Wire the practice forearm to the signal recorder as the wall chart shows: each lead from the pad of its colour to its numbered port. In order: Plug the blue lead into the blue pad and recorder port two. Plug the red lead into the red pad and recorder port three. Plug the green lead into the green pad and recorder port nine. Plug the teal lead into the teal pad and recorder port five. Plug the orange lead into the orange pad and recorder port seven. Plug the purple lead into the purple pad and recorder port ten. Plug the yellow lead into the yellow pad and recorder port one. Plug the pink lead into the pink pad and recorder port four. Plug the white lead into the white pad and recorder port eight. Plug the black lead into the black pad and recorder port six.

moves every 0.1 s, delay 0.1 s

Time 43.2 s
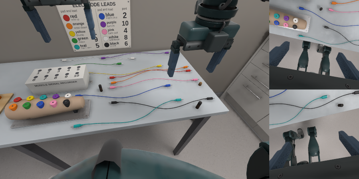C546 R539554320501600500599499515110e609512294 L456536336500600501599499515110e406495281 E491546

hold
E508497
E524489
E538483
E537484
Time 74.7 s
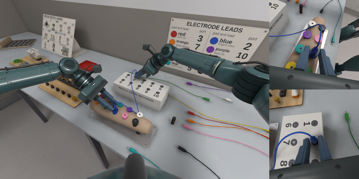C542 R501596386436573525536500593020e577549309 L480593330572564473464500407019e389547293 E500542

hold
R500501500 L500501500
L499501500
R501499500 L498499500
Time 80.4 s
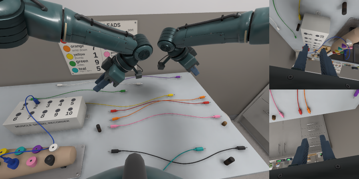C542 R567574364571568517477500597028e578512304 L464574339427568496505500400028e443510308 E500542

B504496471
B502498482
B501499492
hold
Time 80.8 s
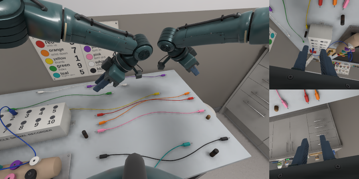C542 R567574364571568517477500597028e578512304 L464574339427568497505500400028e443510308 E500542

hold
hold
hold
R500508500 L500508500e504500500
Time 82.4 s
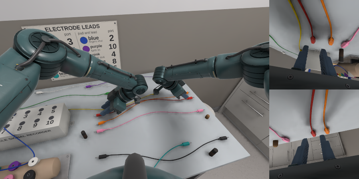C542 R566611364571568517477500597028e574535310 L464611338427568496505500400028e449530313 E500542

hold
R506503501500501500494e507506498 L497504501500500500496
R512506502e511512498 L494508503
R517509503 L492511503
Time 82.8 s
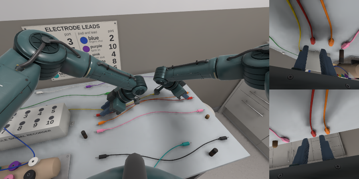C542 R568612364571568517477500597022e576536310 L463612339427568496505500400024e449531313 E500542

R519510503 L491513503
R516511502 L490514501
R511511502500501500500 L491512500
R506508501 L494508500
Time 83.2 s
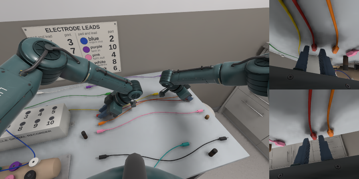C542 R575617365571568516478500597022e580541309 L459618340427568496505500400024e447535314 E500542

R502506501 L497505500e496508501
L499503500
hold
R500501500500500500478 L500503500499500500477
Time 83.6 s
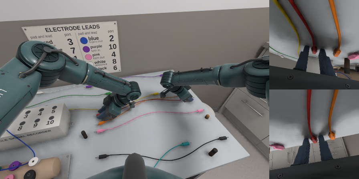C542 R576618366571568516478500598022e580542309 L458619340427568496505501400023e445536314 E500542

hold
hold
hold
hold
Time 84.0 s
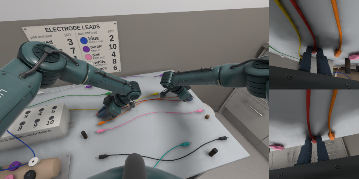C542 R576618366571568516478500598013e580542309 L458619340426568497505501400013e446537314 E500542

hold
R499496500 L500498498
R499490499 L501492498
R498480500 L502481500500500499500
R496470500500500501500 L503471501500500498500
R495461500500500504500e509475496 L503462501501500496500
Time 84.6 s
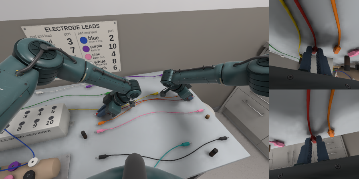C542 R575615365571569515478501598013e581540308 L458616339427569496505499400013e444534313 E500542

R495455500499501508500e513470493 L504456501501501493500
R495456498497501512500 L505455500501501489500
R498466500497501512500 L502464501500501487500e474470490
R499476500498501510500 L501475500500500490500
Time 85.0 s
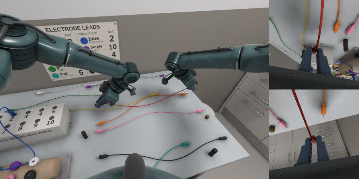C542 R573598365563577514479500598013e587529305 L460599340436577498504501400013e436521312 E500542

R499484500498501507500 L501483500500500493500
R500491500 L501491501
hold
hold
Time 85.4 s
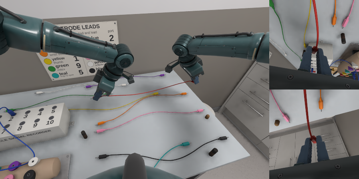C542 R573589365554583511480500598013e591525303 L460590340445584498503500400013e430515309 E500542

hold
hold
hold
hold
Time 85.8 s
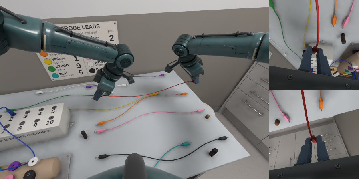C542 R573589365554583511480500598013e591525303 L460590340445583498503500400013e430515309 E500542

hold
hold
hold
hold
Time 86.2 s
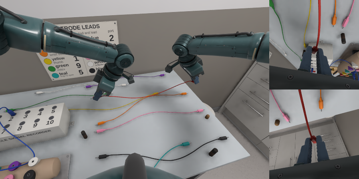C542 R573589365554583511480500598013e590525303 L460590340445583498503500400013e430515309 E500542

hold
hold
hold
R494497500500500502500 L499497499500500498500
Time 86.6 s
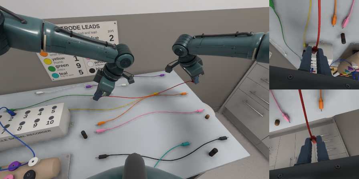C542 R573589365554583511480500598013e590525303 L460590340445583498503500400013e430515309 E500542

R487493499499500505500 L497493499500500495500
R476486498498501509500 L491486497500501491500
R468480498498501513500 L486480495500501487500
R462475498497502516500e493489500 L480475494500501483500
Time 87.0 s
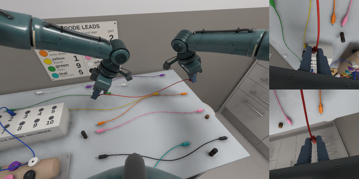C542 R567586365548587509481500598013e589524303 L458587340451587499502500400013e424513307 E500542

R460474497497502518500 L477473493500502482500
R458474497497502519500 L476474493500502481500
R459476497496502519500 L475476493500501481500
R459480498497502519500 L475480493499501481500
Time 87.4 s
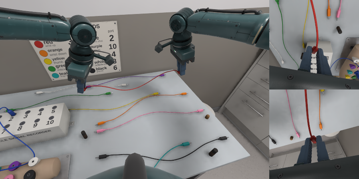C542 R550575364524597504483500599013e587521304 L449575337476597500500500400013e401510295 E500542

R458484498497502519500 L476484492499502482500e461510466
R458487498497502519500 L476487492500502482500
R458489498497502519500 L476489493499502481500
R459490498498501518500e494505503 L476491493499502481500
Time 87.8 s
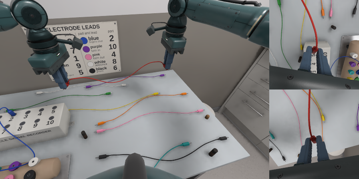C542 R531568363495600499486500599013e583522306 L438568334505600500497500400013e383515280 E500542

R459490498498502519500e495503502 L475490493499501481500
R459490497498502519500e496509503 L476490492499501481500
R459490497498502519500e495510504 L476490493499502482500
R459489498498502519500 L476491493498502482500
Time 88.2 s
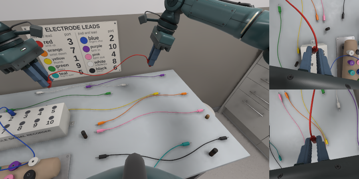C542 R513563361467594496489500599013e580525307 L427563331534594498494500400013e372524267 E500542

R459489498498502519500 L476490493498502481500
R461490498499502518500 L477490493499502482500
R465492498499502516500 L479492494499501484500
R474494499499501513500 L485494496499501488500
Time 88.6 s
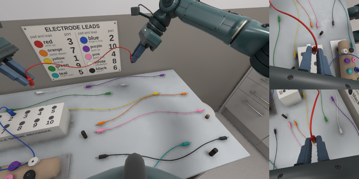C542 R493558360440580496492500600013e577531309 L415558327561579495491500400013e368531258 E500542

R484496499499500508500 L491496497499501493500
R492498500500500504500 L496498499499500497500
hold
L500500500
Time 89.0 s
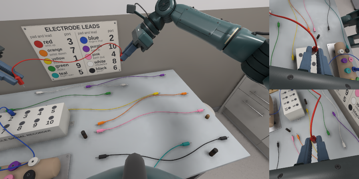C542 R486557360432573495493500600013e576533310 L411556326568573494490500400013e367532257 E500542

R501500500
hold
hold
B500500501
B500501508
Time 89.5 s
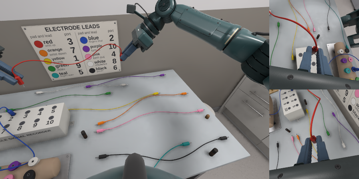C542 R486556360432573495493500600013e576533310 L411556326568573493490500400013e367532257 E500542

B500504520
B500506535
B500508548
B499510558
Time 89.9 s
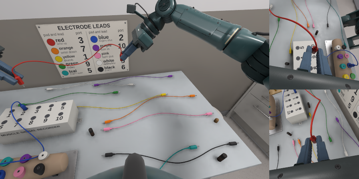C542 R486556360432573495492500600013e578533308 L411556326568573493490500400013e368532259 E500542

B499511566
B499511570
B499512571
B500512570
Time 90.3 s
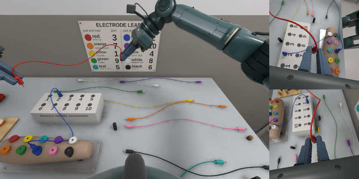C542 R486557360432573495492500600013e579533307 L411556326568573494491500400013e369532261 E500542

B500511564
B499509557
B499507545
B500505534
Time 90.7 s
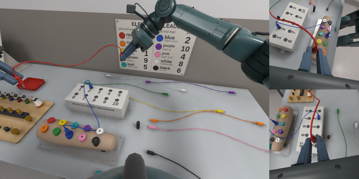C542 R486557360432573495492500600013e578533308 L411556326568573494491500400013e368532259 E500542

B500503519
hold
hold
hold
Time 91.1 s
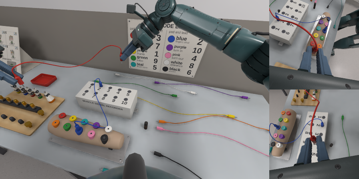C542 R486556360432573495493500600013e576533310 L411556326568573493490500400013e367532257 E500542

hold
hold
hold
R495507502 L505506499
R488515504 L512514497
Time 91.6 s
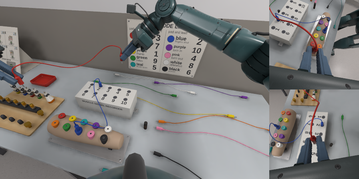C542 R486556360432573495493500600013e576533310 L411556326568573493490500400013e367532257 E500542

R478527506 L520524495
R472535508 L527531493
R470540508500501500500 L529535492
R473540508 L526535493
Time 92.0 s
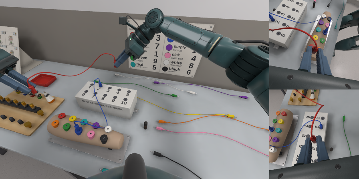C542 R476569363432573495492500600013e565541312 L421568324568573493490500400013e366535255 E500542

R481537506e479514501 L518534495
R489532503 L510530497
R496523501 L504522498
R499515500 L501514499500501500500
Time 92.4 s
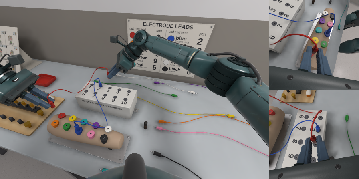C542 R469583365432573495493500600013e558546312 L428581322568573493490500400013e366537255 E500542

R500507500 L500507500
R500502500
hold
hold
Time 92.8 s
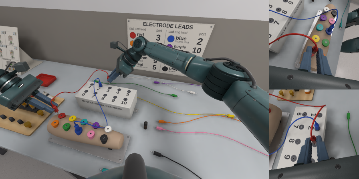C542 R468587365432573496493500600013e558548312 L428585322568573493490500401013e366537255 E500542

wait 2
R500506497 L501503502
R500513495 L503507504
R500513497 L503509503
R500508500 L501507502
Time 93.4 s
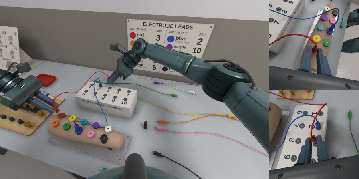C542 R468590364432573495493500600013e559550312 L429586323568573493489500401013e367537257 E500542

R500506500 L499506500
R500506499 L500506500
R500506500 L500505500
R500505500500500499500 L500504500e501497500
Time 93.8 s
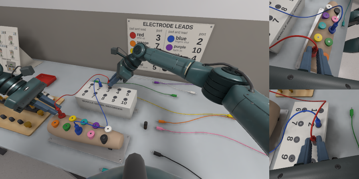C542 R468593364431573495493500600013e559552311 L429589323568573493490500401013e367538257 E500542

L500504500
hold
hold
hold
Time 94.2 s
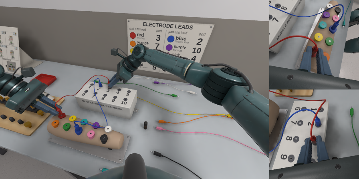C542 R468594364432573496493499600013e558552312 L429590323568573493490500401013e367537258 E500542

R501508500 L500506500
R501514500 L500510500
R500518500 L500512500
R501519499 L500513500
R500518499 L500513500
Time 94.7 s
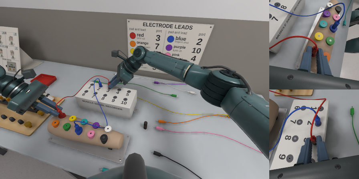C542 R468596365431572496493499600013e558554312 L429592324568573493490501401013e367538258 E500542

R501514499
R501510499 L500506500
R501506499 L500503500
R501502499 L500501500
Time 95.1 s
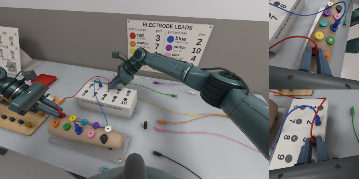C542 R468596364430572496493499600013e558555311 L429593323569572493490500401013e367538258 E500542

R501500499 L500499500
R501499499
hold
hold
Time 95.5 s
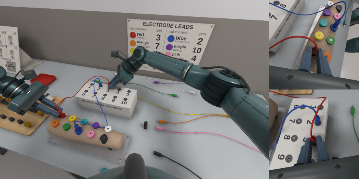C542 R468596364432573496493499600013e558554311 L429593323568573493490500401013e367538257 E500542

R500500500500500500500
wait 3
R500500500500500500510 L500499500500500500510
R501499500500500500507 L500499500500500500507
R501499499499500500500
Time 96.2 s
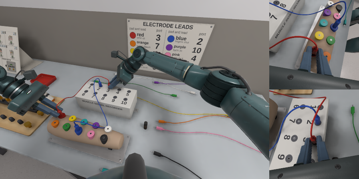C542 R468596364432573496493499600018e558554311 L429593323568573493490500401013e367538258 E500542

hold
R500501500
L500501500
L500500500
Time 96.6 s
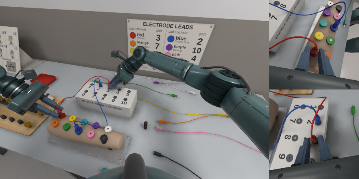C542 R469596364432573495493500600020e558554311 L429592323568573493490500401020e367538258 E500542

R501498500 L499498501
R504493500 L497493501
R507484501 L494486501
R508476501500500499500 L492480501
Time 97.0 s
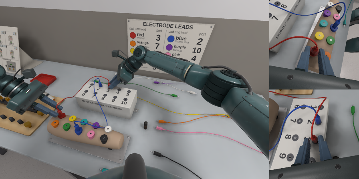C542 R469595364432573495493500600020e559553311 L429591323568573493490500401020e367537257 E500542

R508469501500499498500 L493476502500500501500
R511469501501499496508 L495477505501500504508
R515475501501499492500 L497482511501499509500
R518483502501499487500 L500488516501499513500
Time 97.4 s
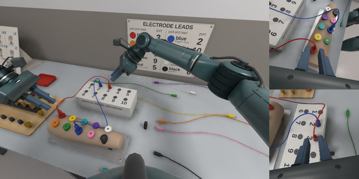C542 R474583364434575495493500600020e562546312 L426581324566575494490500401020e367536257 E500542

R522491502501499484500e495475501 L500494519501499516500e504494513
R525496502501498482500e495476500 L499498522502499518500e511484524
R527498502501498481500 L500499523501499519500
R527498502502499481500 L500497524501499520500
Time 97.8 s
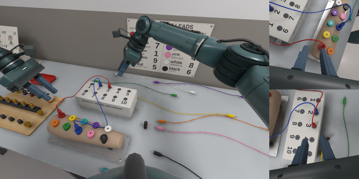C542 R483577365453588496491500600028e561536312 L425578332547588496492500400028e370531265 E500542

R527499502502499481500 L499499522501499519500
R526498502502498481500 L499498522502499519500
R527498502502498481500 L500498522502499519500
R527498502502499481500 L500497522501499519500
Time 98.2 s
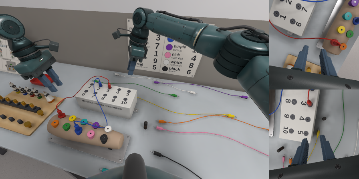C542 R495577366481598498489500599028e557529312 L425577342520598499493500400028e378523278 E500542

R527498502502499482500 L500497522501499519500
R527498502502498482500 L499498522501499519500e528485525
R527498502502498481500 L500498523501499519500e531486524
R526499502502499481500e491491498 L500497523501499519500e533491524
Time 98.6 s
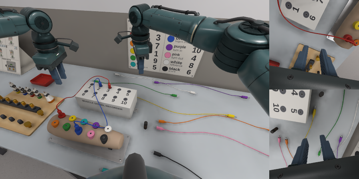C542 R508576367509600501487500599028e555525311 L426576352491600500495500400028e390517289 E500542

R527498502502499481500 L500498523501499519500e534493523
R527497502503498481500 L499498522501499518500
R526498502503498481500 L500498522501499518500
R526498502503499482500 L500498522501499519500
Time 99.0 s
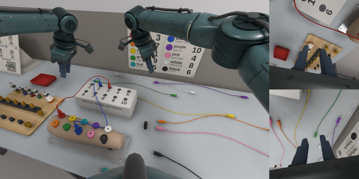C542 R519575368537593505485500599028e552522310 L426575362463593501497500400028e405514300 E500542

R525499502502499483500 L500498521501500518500
R522499501502499485500 L500498518501500515500
R515499501502499489500 L500499513500500511500
R509499501501500493500 L500499507500500507500
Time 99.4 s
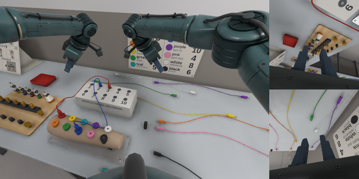C542 R530574369559580509484501599028e551522310 L426574371441580501498500400028e420516307 E500542

R504500500 L500499503
hold
R500500500
hold
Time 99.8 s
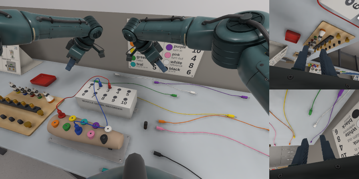C542 R533573369564576510484501599028e551522310 L426573373436577501499500400028e424517309 E500542

B501501498
B503506491
B507514479
B512521467
B516527459
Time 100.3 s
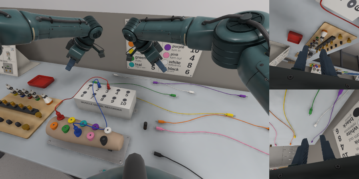C542 R533573369564576510484501599028e550522310 L426573373436577501499500400028e424517309 E500542

B518530455
B518530453
B516528456
B514524461
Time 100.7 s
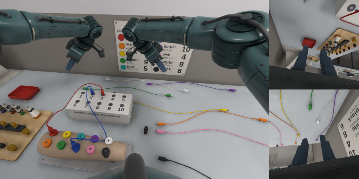C542 R533573369564576510484501599028e551522310 L426573373436577501499500400028e425517309 E500542

B511518471
B506511482
hold
hold
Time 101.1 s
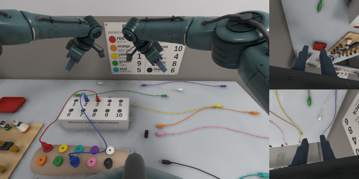C542 R533574369564576510484501599028e551522310 L426574373436577501499500400028e424517308 E500542

hold
hold
hold
hold
